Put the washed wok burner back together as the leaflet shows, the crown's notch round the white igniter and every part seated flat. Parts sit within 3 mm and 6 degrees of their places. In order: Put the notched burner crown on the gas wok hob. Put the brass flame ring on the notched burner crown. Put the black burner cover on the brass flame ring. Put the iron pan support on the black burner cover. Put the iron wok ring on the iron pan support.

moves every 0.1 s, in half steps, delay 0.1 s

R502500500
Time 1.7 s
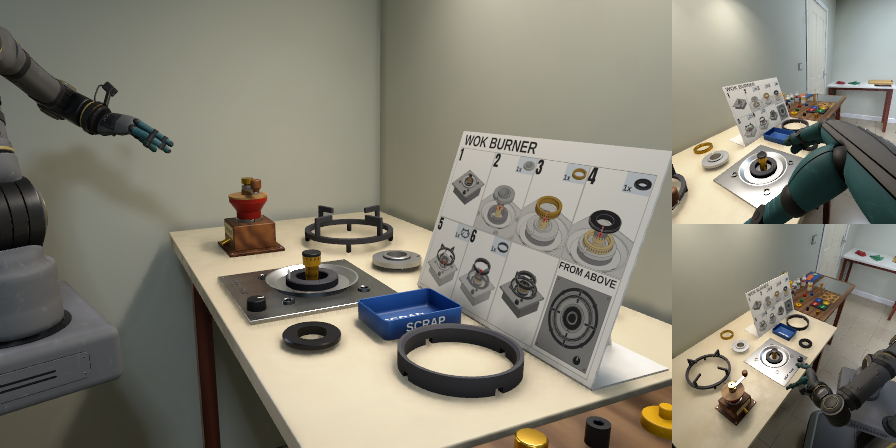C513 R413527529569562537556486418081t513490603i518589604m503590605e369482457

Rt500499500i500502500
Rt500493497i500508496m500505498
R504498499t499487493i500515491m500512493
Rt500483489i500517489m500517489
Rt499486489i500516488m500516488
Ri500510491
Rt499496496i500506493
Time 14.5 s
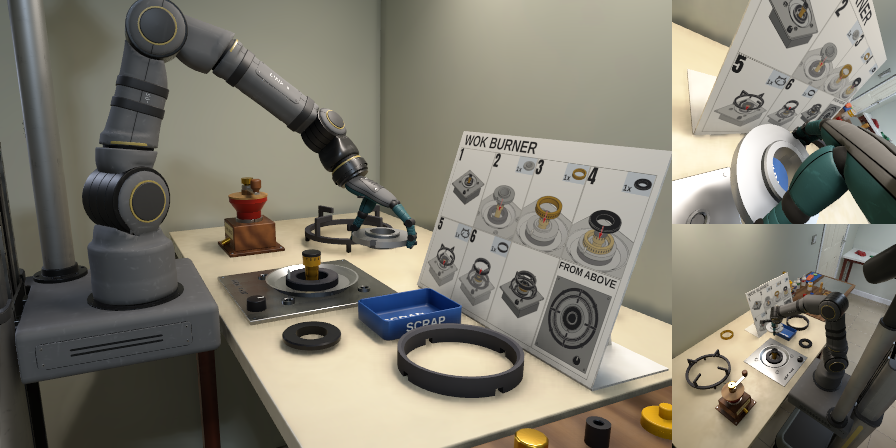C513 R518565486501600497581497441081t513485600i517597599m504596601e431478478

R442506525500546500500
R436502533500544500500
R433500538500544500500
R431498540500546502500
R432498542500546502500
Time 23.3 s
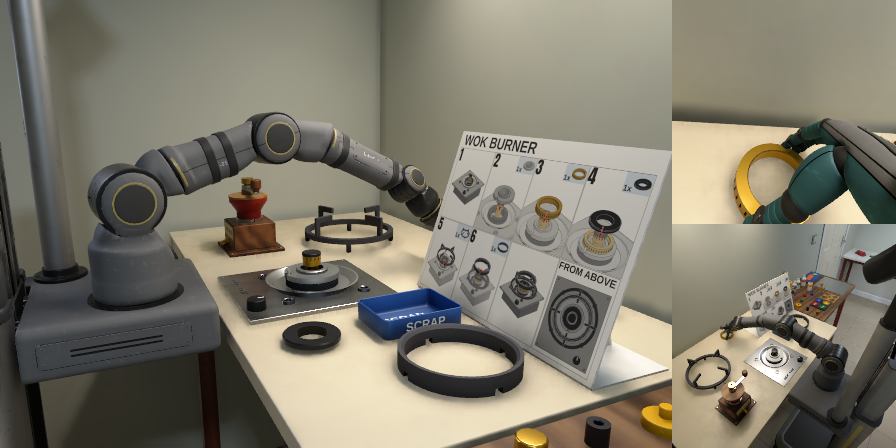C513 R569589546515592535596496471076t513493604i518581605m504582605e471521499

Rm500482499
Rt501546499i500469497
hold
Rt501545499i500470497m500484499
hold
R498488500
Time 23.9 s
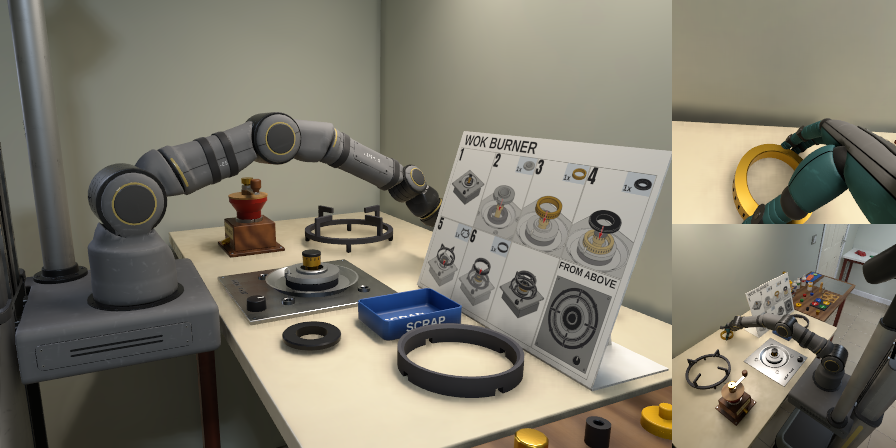C513 R569589546514592535596496471076t513492604i518580605m504581605e472521499

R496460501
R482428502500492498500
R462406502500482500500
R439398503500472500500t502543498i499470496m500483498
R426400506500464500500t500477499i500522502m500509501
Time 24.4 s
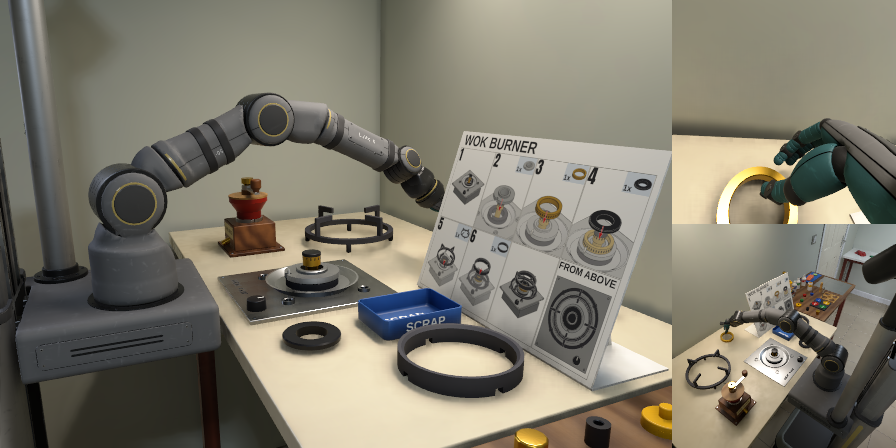C513 R563575547511593536598496480013t514533604i518551602m504566604e467508495

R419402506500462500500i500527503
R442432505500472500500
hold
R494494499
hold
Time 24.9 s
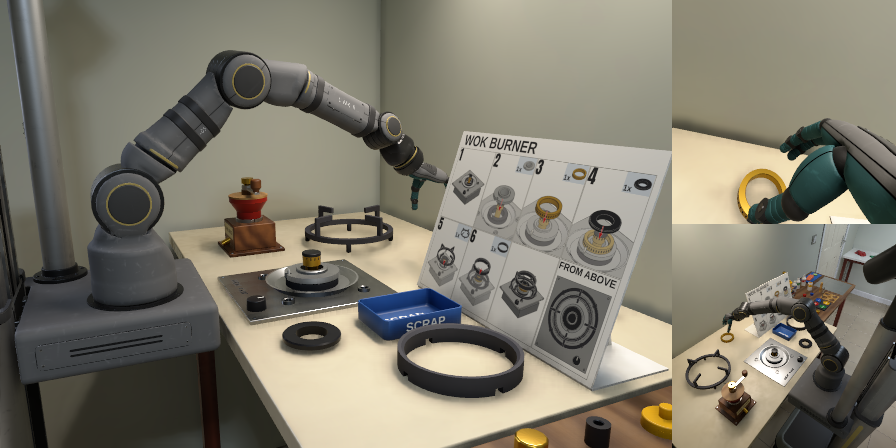C513 R552562548505592538600495498063t513502605i518578605m504578605e461496487

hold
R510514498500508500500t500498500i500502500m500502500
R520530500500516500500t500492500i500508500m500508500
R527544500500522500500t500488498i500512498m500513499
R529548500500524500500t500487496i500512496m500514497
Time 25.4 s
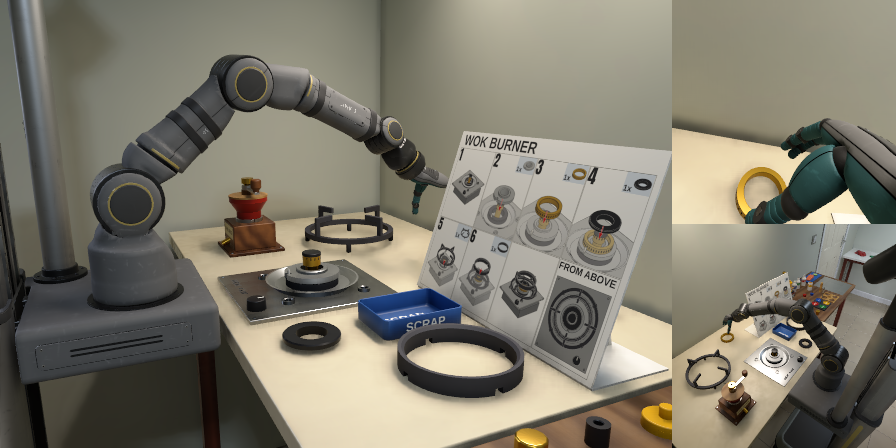C513 R554566548508593537599496490079t513494604i518587605m504585605e462499491

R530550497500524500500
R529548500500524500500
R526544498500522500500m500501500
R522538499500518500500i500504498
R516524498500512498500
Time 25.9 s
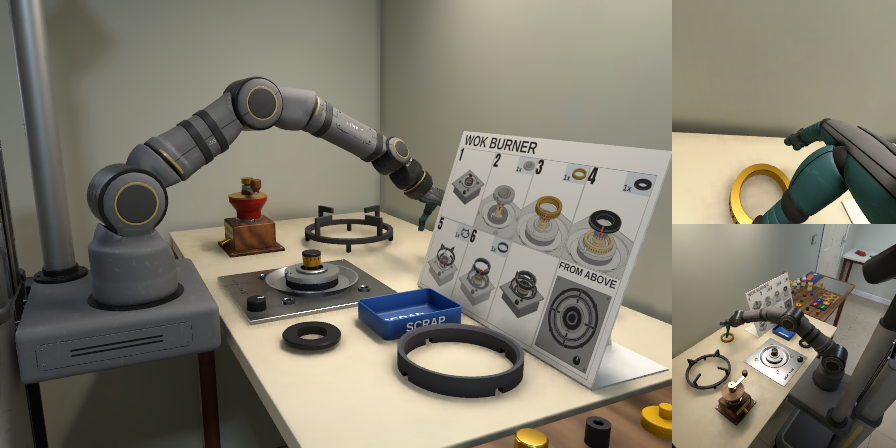C513 R561577548514593535596496473081t513486601i518590604m504594603e465508499

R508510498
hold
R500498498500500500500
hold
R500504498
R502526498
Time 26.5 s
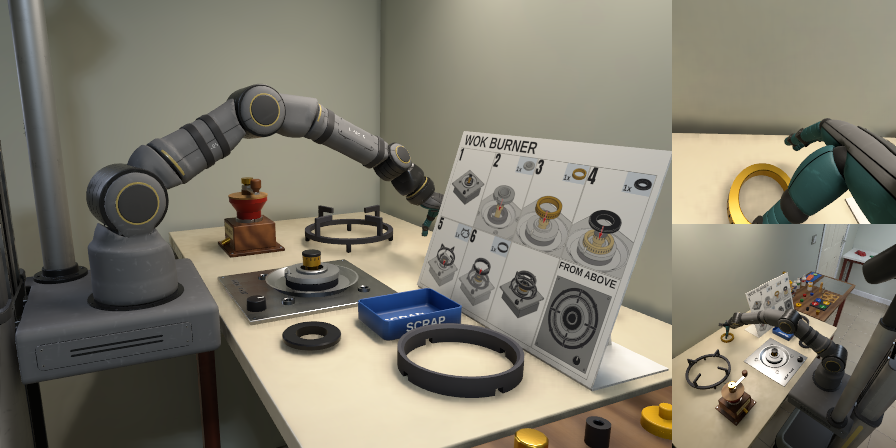C513 R562578548515593535595495471081t513485601i517590604m504594603e465510500

R502550498498500502500
R500558498
R500550498
R500530498
hold
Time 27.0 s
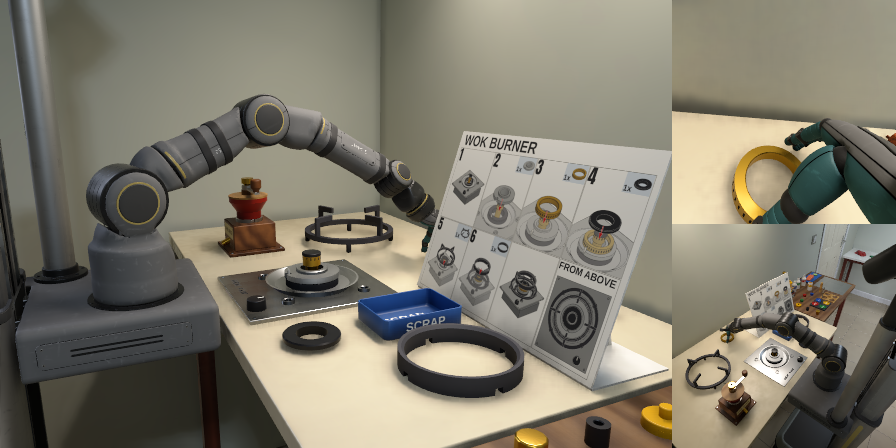C513 R562589548514593534596496471081t513485601i517590604m504594603e466515502

hold
hold
Rt500502501i500496501m500497501
Rt500508503i500491501m500491502
Rt500511503i500491501m500488502
R500500500t500510502i500499500m500490501
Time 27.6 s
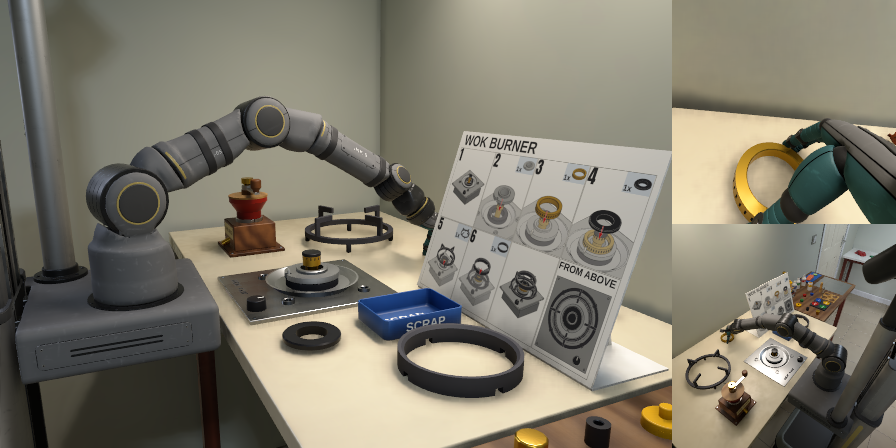C513 R562589548514593534596496471081t513491603i517583605m504586605e467515503

Rt500497500i500504500
Rt500501500i500493501m500498500
Rt500519502i500481501m500492500
Rt501537501i500472500m500488500
Rt501543499i499473499m500486500
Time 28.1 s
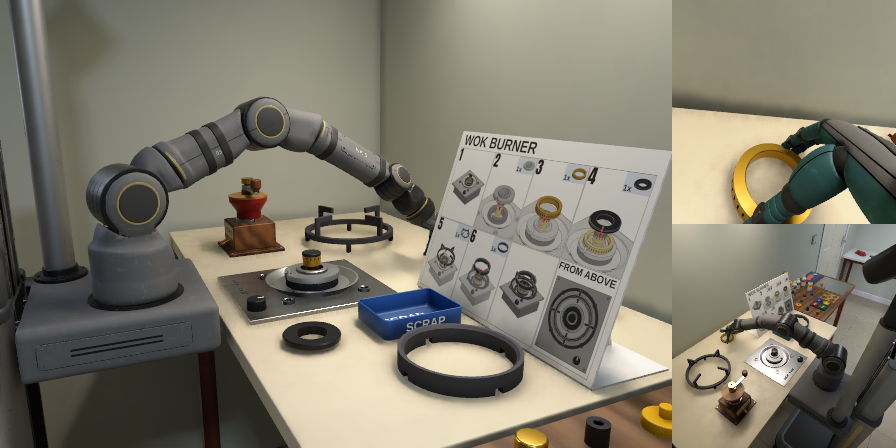C513 R562589548514593534596496471077t513492604i518581606m504582605e467515503

Rt502543499i499468497m500482499
Rt502545499
Rt503545499
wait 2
R500482498
R500466498
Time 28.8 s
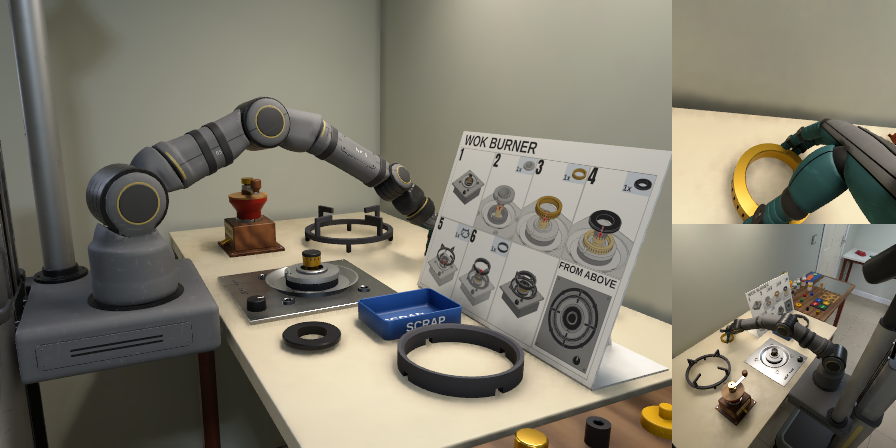C513 R562589548514593534596496471076t512492604i518580606m503581605e467515503

R502456498
R502458498
R500470498
hold
hold
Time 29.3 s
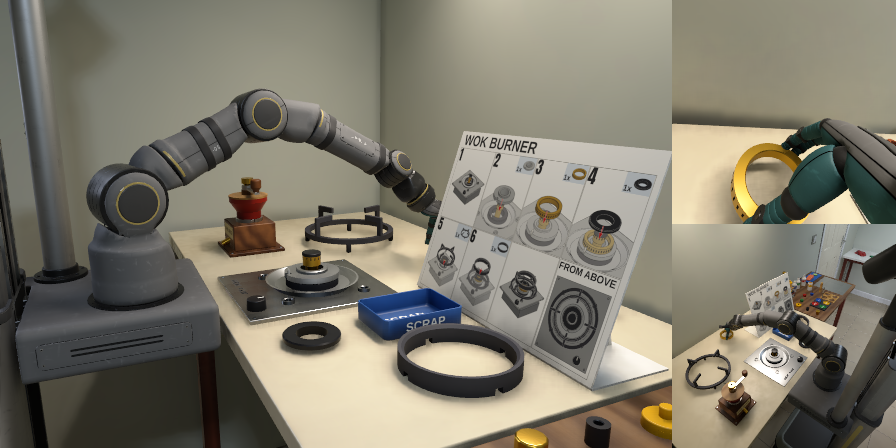C513 R562582548514593534595496471076t512492604i518579606m503580605e466511501

hold
R498470498500498500500
R491442498500494500500
R473414498502486500500
R451404499502476500500
R431398503500468500500
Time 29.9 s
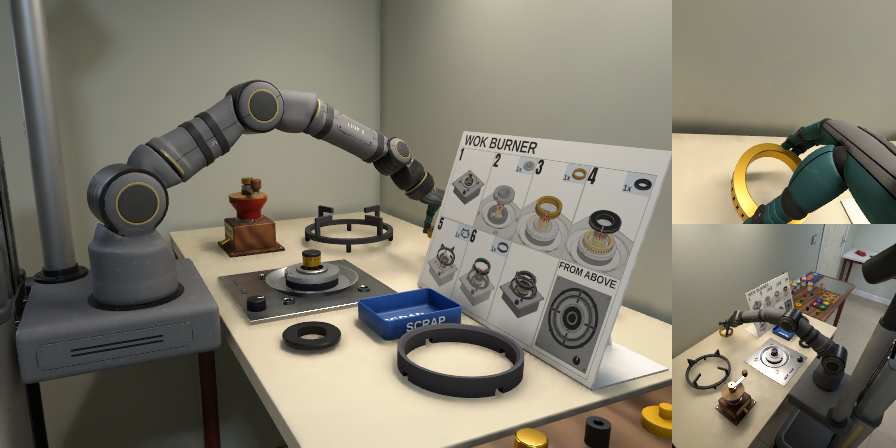C513 R559571548513593535597496476076t512492604i518579606m503580605e462502496

R419398504500460500500
R413402503500456500500
R412406501500454500500
R411416497500454500500
R415430495500454500500
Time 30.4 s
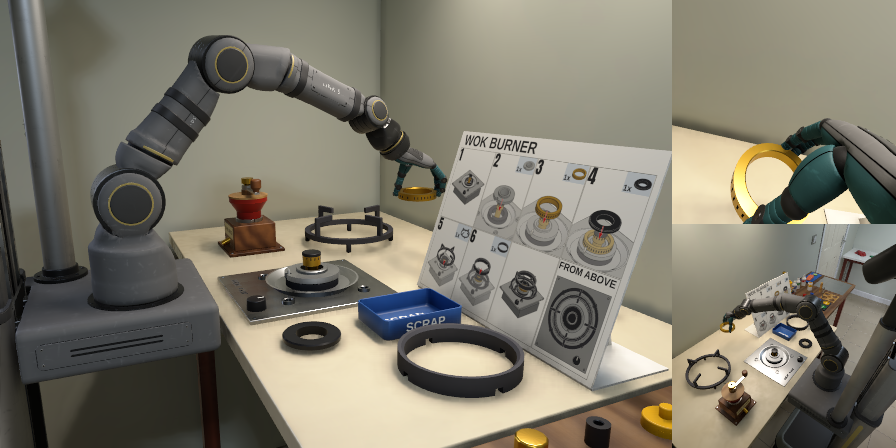C513 R540550549502593537600495507076t512492604i518579606m503580605e451487481

R417452488500454500500
R422470483500454502500t503545500m501484499
R427490477500454502500
R430506473500452502500e484490446
R433526466500452502500e492496444
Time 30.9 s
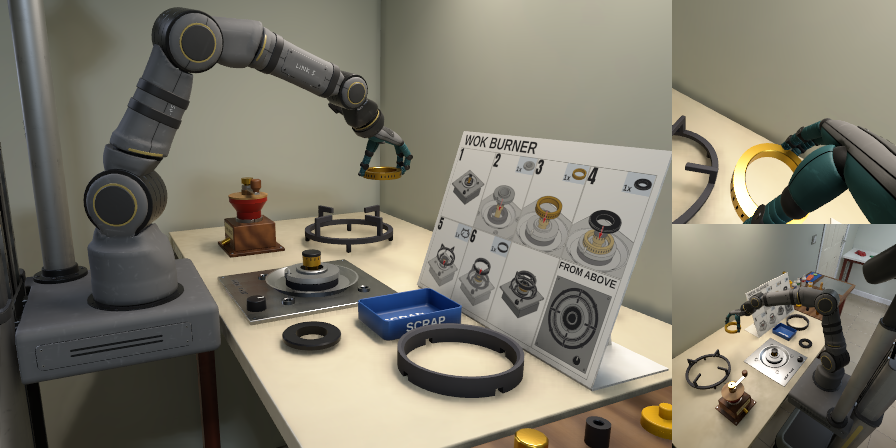C513 R522542546489593535591495541076t513491604i518579606m503580605e443481469

R435538459500454502500e497500443
R439544454500454502500
R444544451502454502500
R447540444502452502500
R450538440502454502500
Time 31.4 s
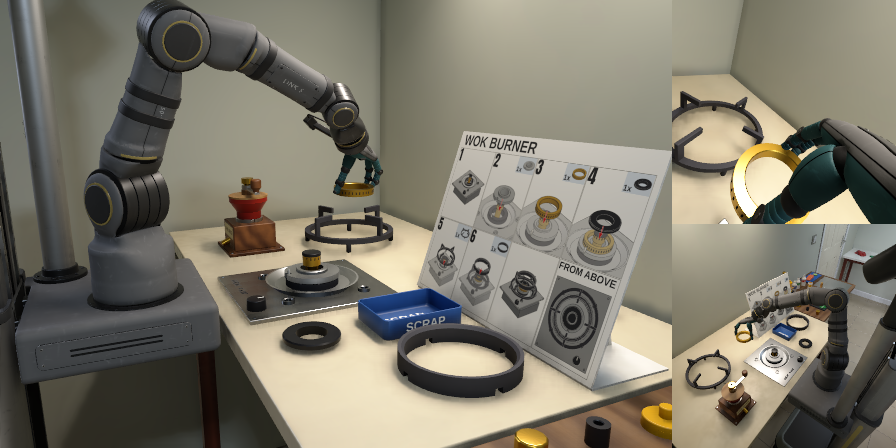C513 R507551536477593529571496570076t513491604i518579606m503580605e444482456

R452534433500454500500
R456532430500454500500
R460528423500454500500
R463526418500454502500
R465526416500454502500
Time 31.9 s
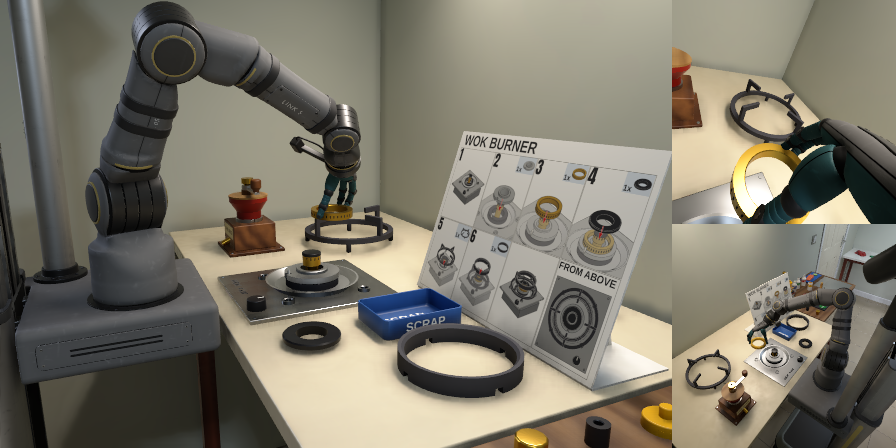C513 R496559521469593519541495591076t513491604i518579606m503580605e445487443

R467528417500456502500
R472534428500462502500
R477536444500470500500
R486526466498482500500
hold
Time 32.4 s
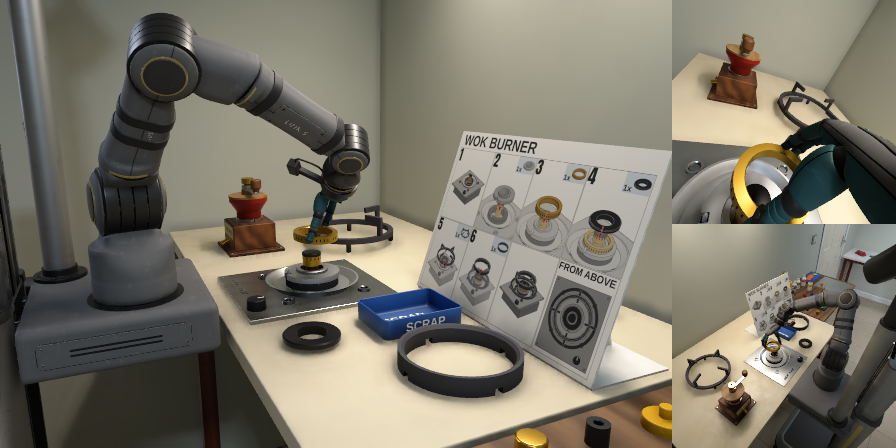C513 R489567504464593510513495599076t513491604i518579606m503580605e447491436

hold
R500498500500498500500
hold
hold
R499508504495500497500
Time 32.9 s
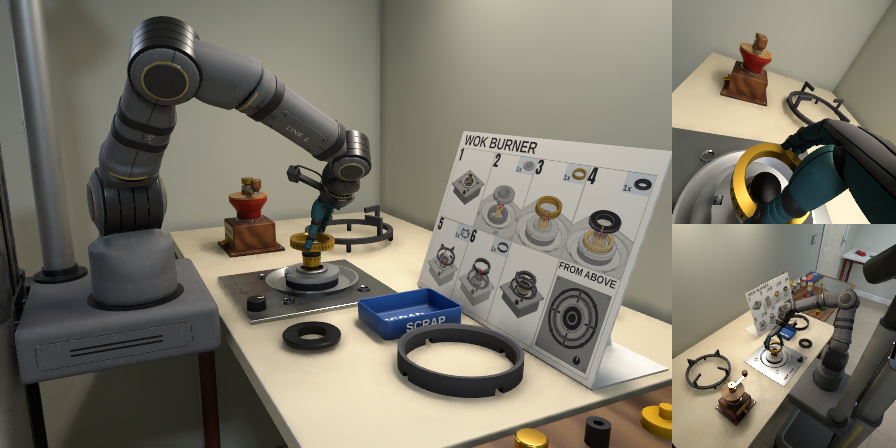C513 R489568503464593508511495599076t513491604i518579606m503580605e447492436

R496520509492500492500
R494538508492500492500
R497550505
R500548500
R502536500
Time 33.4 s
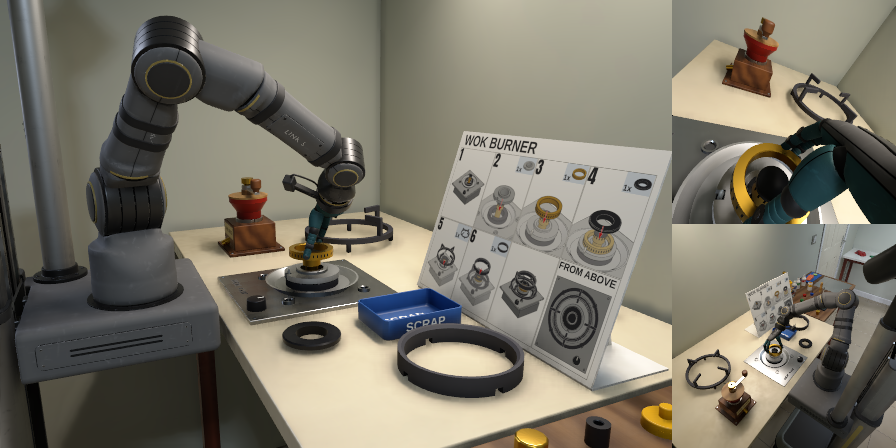C513 R488575505468594505510499599076t513491604i518579606m503580605e450493436

R502524500
R500518500
hold
hold
hold
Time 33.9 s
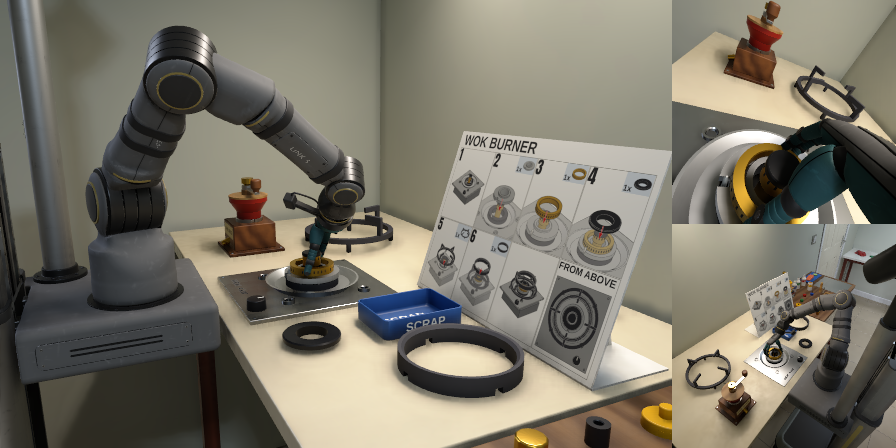C513 R488580505468595505511498599076t513491604i518579606m504580605e452495436

R502498500
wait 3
R500500500500500500500t502539502i498474498m501487499
Rt501516503i499489500m501494500
Rt500499500i500501500m500501500
hold
Rt500499499i500502500m500502500
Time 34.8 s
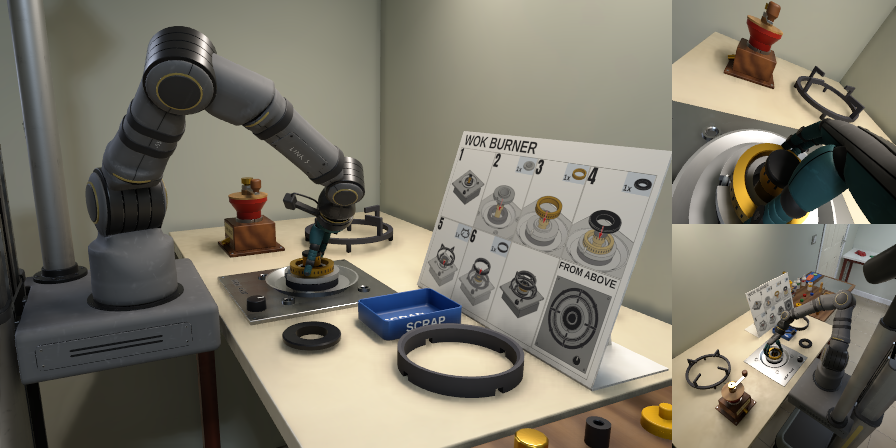C513 R488580504468595505511498599080t513489603i518581605m504581605e451495436

Rt500498498i500502500m500502500
Rt500496497i500505500m500505500
Rt500493496i500510497m500511498
Rt500496498
Rt500499500
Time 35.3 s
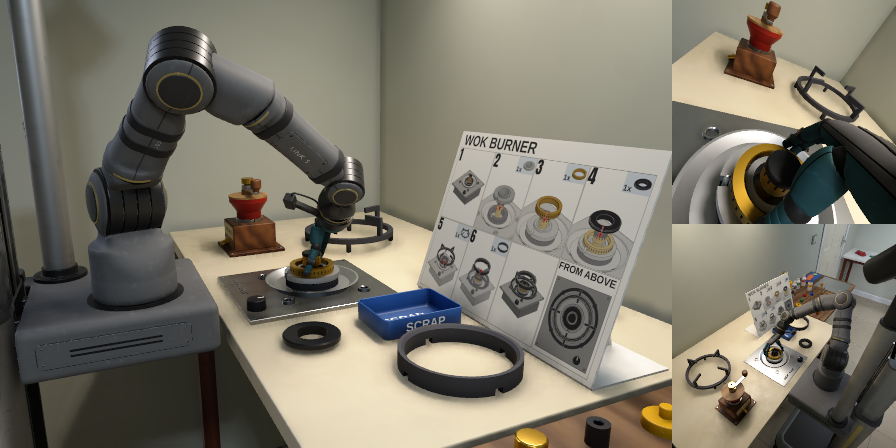C513 R488580504468595505511498599081t513483599i518589604m504590604e451495436

Rt500502502
Rt500503502i500504498
hold
hold
R502472500
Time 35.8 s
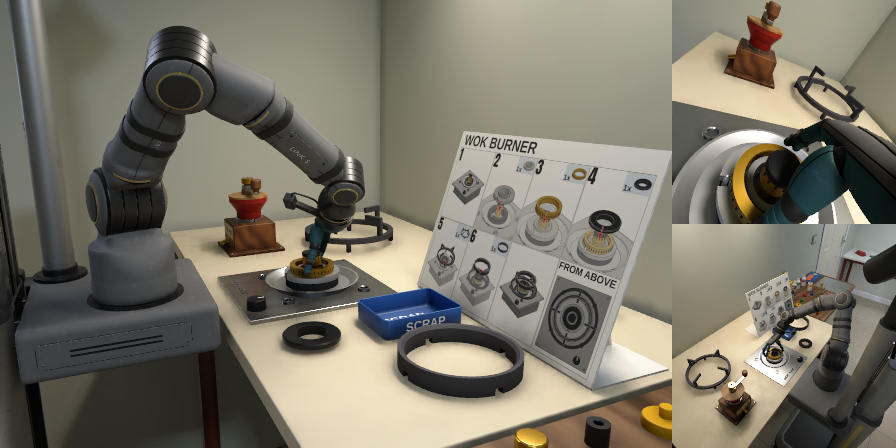C513 R488580504468595505511498599081t513486601i518589604m504593603e451495436

R503448493t500494497i500510495m500506497
R509434465497502495500t500489494i500517490m500512493
R514440435494502491500t500489494i500511493m500510493
R518458408491502488500t498494495i500509493m500506495
R517476394491500486500i500505495
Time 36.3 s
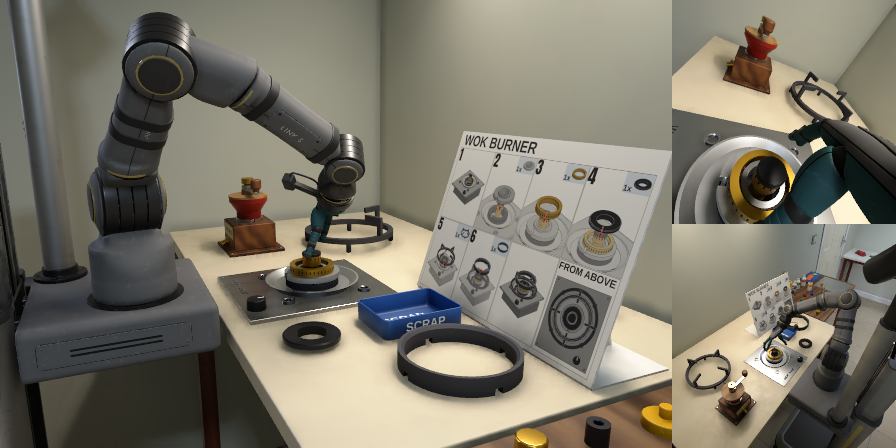C513 R490569497472596503511500599081t513475596i517600599m504604597e441488436

R509490383490500484500t500499498
R498496382490500482500
R488502382488500482500
R482508383488498484500
R484514383488498484500
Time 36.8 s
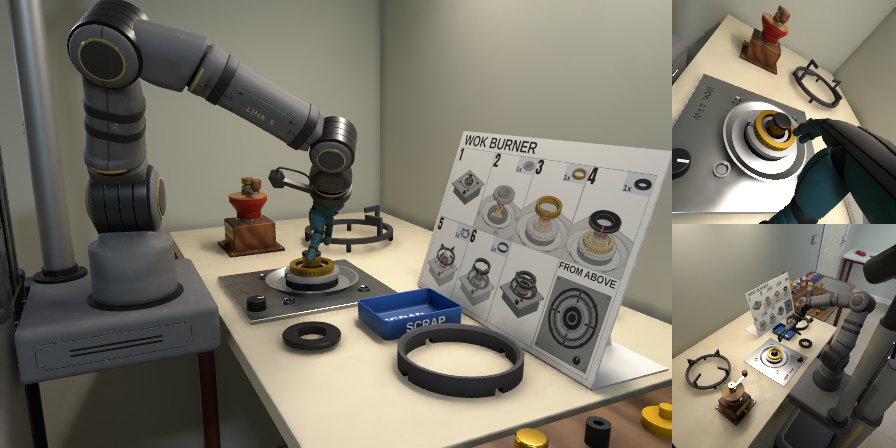C513 R490567471485599495512506599081t512474593i517605594m503605595e427486434

R488518384488498484500
R493526387488498484500
R497534394491500486500
R499546420491500488500
R501550449
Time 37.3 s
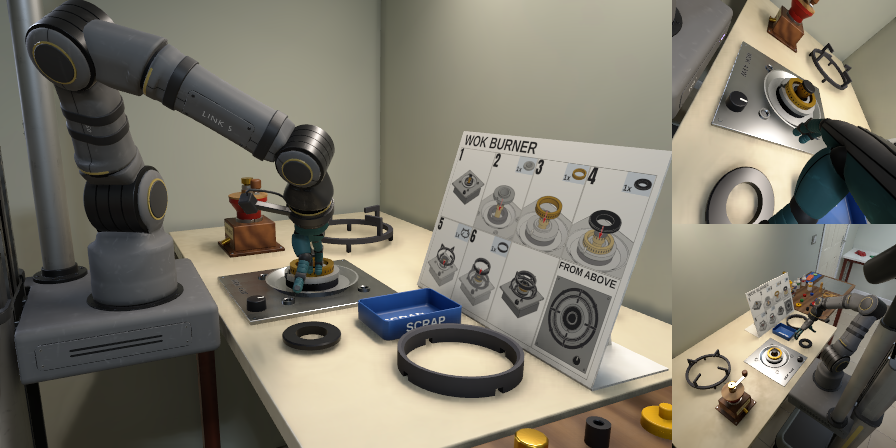C513 R488573445497599488512512598081t512474593i517605594m503605595e420488429

R501538477
R502518491498498498500
hold
hold
hold
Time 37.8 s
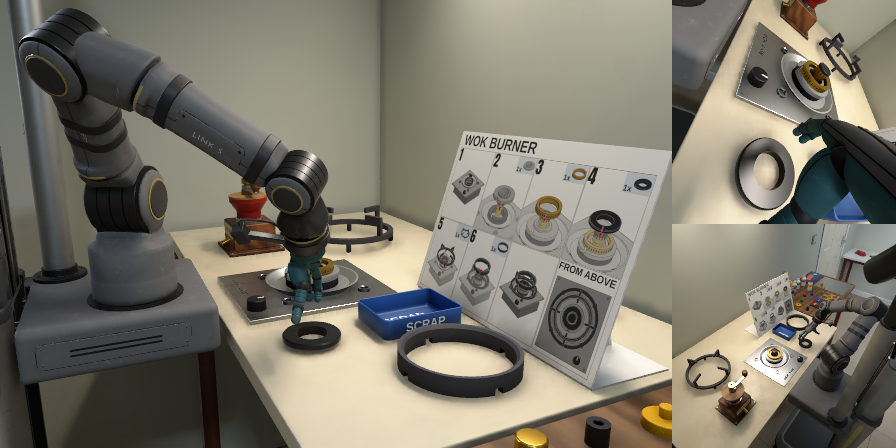C513 R488579440500599486512514598081t512474593i517605594m503605595e421490426

hold
hold
R502500502
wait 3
Rt502501502
Rt504507506
Rt504513508
Rt501510506
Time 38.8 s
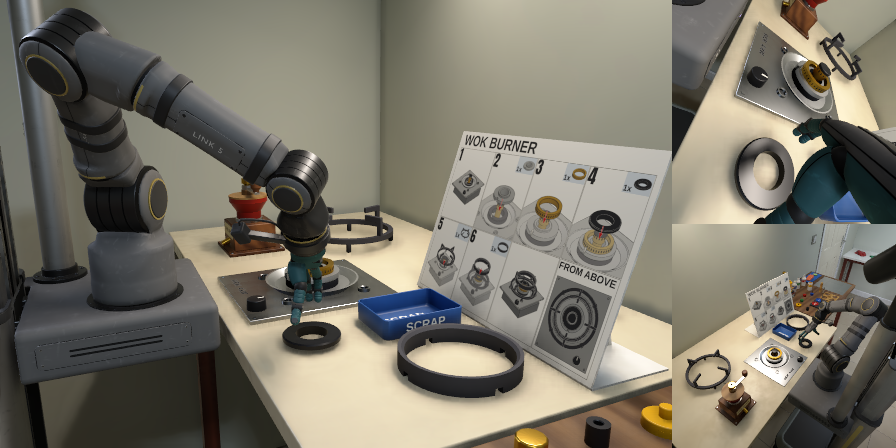C513 R488579440500599486512514598081t516480599i517605594m503605595e421490426

Rt496516506
Rt494516505
Rt495514503
Rt498509501
Rt500506500
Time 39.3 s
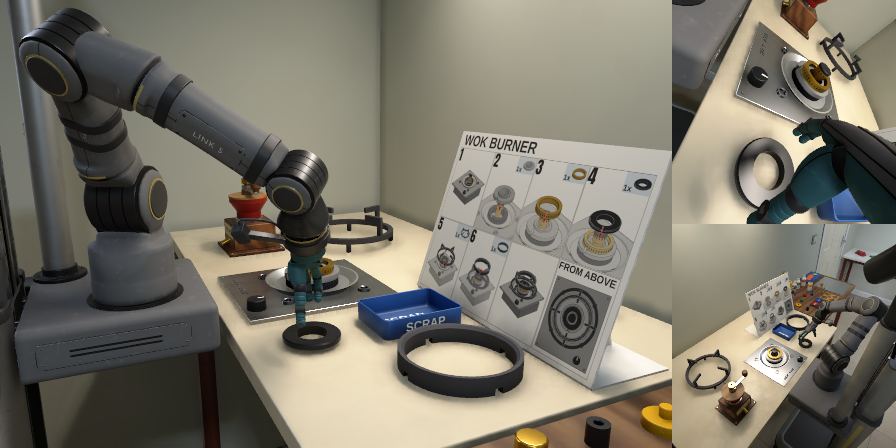C513 R488579440500599486512514598081t510500605i517605594m503605595e421490426

Rt500502500
Rt500499500
hold
Rt500499500
R502504502
R506526507
R509550512502500500500
R509560512
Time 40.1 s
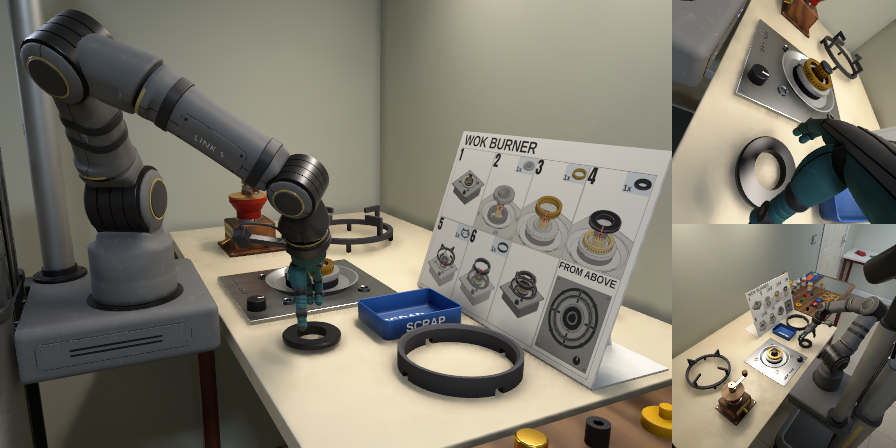C513 R489583441500599486512514598081t510501605i517605594m503605595e423492425

R506552507
R503532503
hold
Rt500499500
Rt499493499
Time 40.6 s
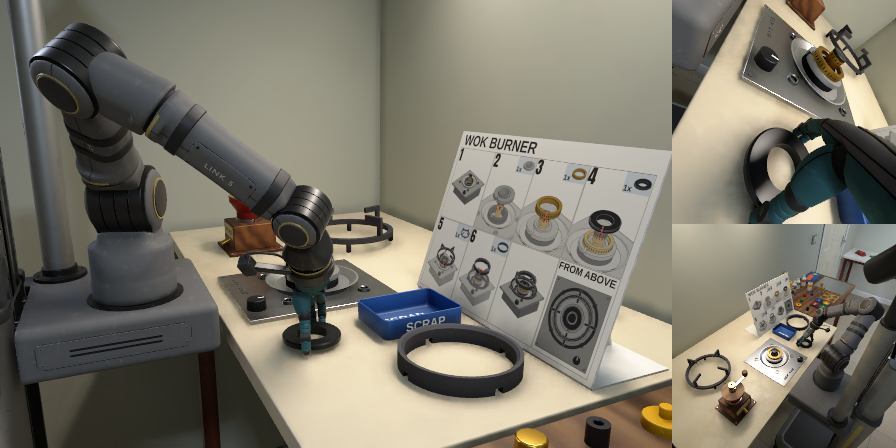C513 R490590442500599487512513598081t510500605i517605594m503605595e426495421

Rt499492498
Rt504493498
Rt503501500
Rt501514503
Rt499518503
Rt500522502
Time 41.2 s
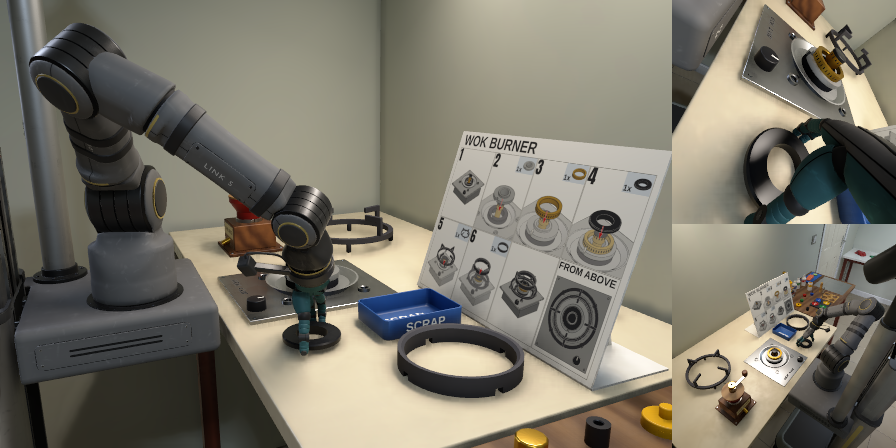C513 R490590442500599487512513598081t512501606i517605594m504605595e426495421

Rt502523500
Rt503523498
Rt504523497
Rt504522496i500496502m500498501
Rt503522496
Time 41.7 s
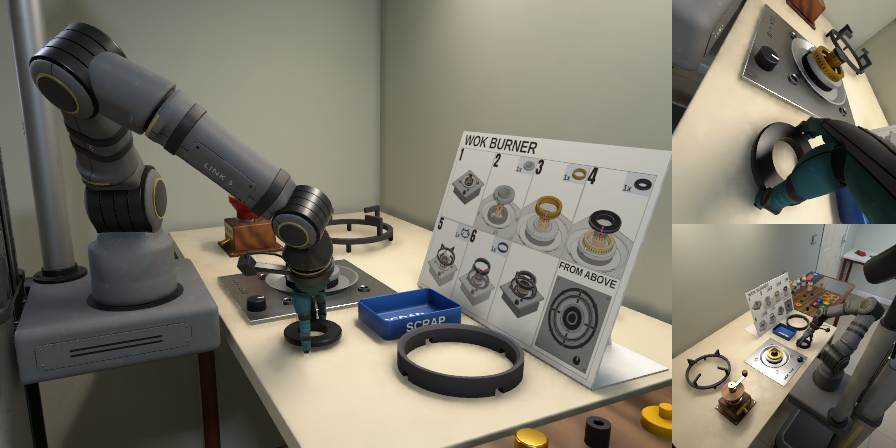C513 R490590442500599486512514598081t514516607i518610591m503609593e426495422

Rt502522495i501494504
Rt501522495
Rm499495503
hold
R502496502
R502474502
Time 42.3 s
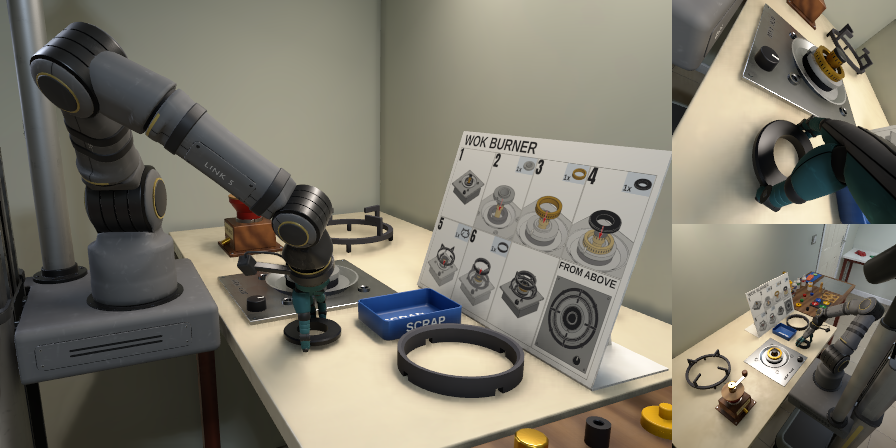C513 R490590442500599486512514598080t514519606i519611589m503611593e426495422

R501448506500498500500
R500420520500494500500
R500404537500490500500
R502396553500486500500
R502396565502482500500
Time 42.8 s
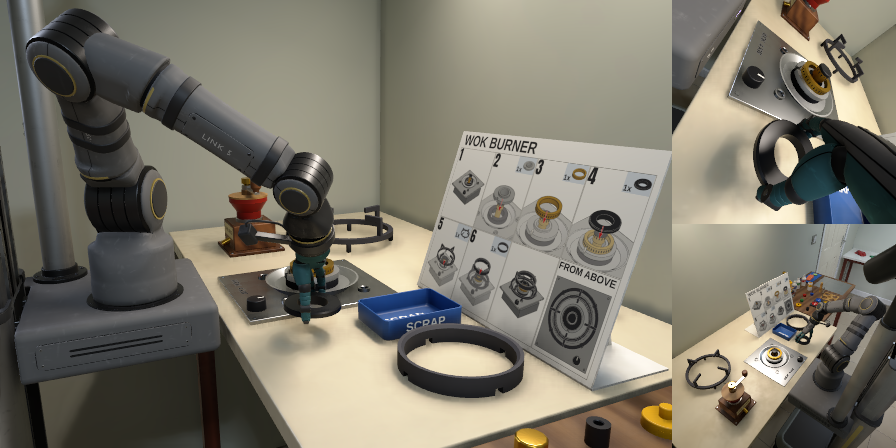C513 R490575446501599486508514599080t515519606i519612589m503612593e421487430

R508404580502478502500
R516418591502476502500
R529454600500472502500
R538488606500470500500
R534518613500468500500
